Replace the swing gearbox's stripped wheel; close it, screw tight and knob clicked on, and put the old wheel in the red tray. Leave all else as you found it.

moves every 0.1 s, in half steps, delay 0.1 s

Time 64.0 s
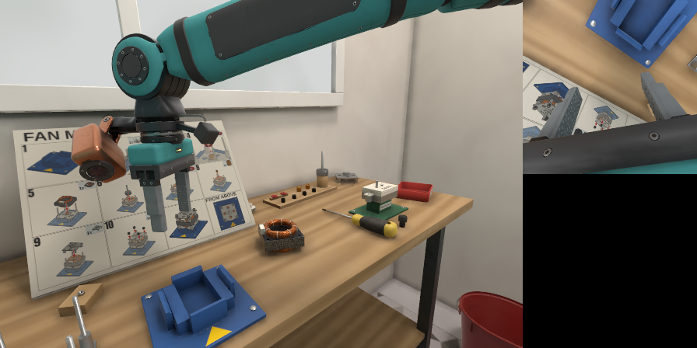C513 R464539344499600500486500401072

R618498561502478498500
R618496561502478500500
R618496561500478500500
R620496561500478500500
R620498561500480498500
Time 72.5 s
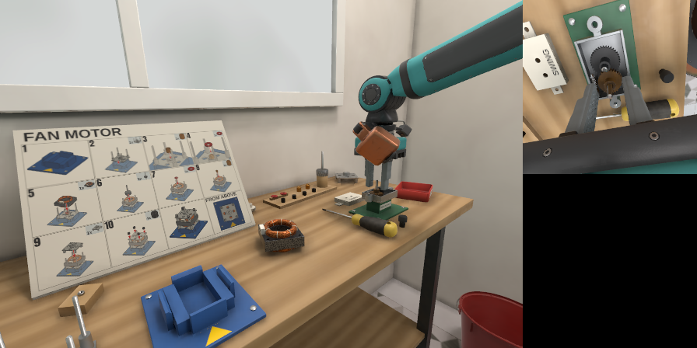C513 R573548400500600500556500417030

hold
hold
R502498498500500500470
hold
hold
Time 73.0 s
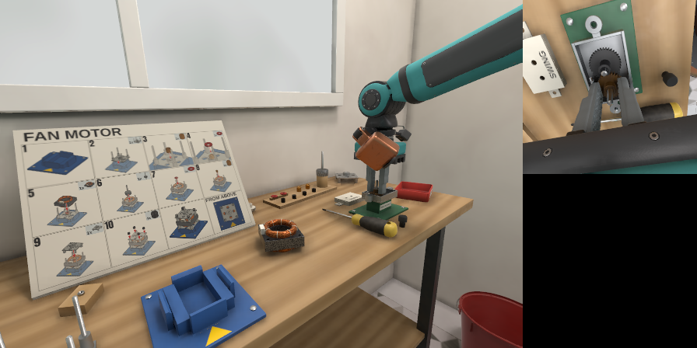C513 R573550400500600500556500417013

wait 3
R500472498
R500446498
R500424498
R500424498
R500446500
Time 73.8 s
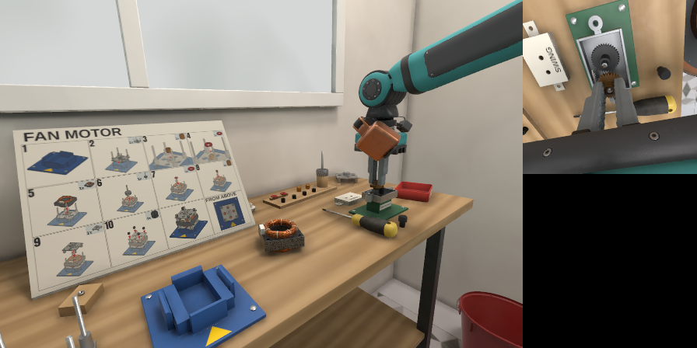C513 R573542400500600500556500417013

R504470502500504500500
R523478513500518500500
R546470529500536500500
R573474547500556500500
R591486560500572500500
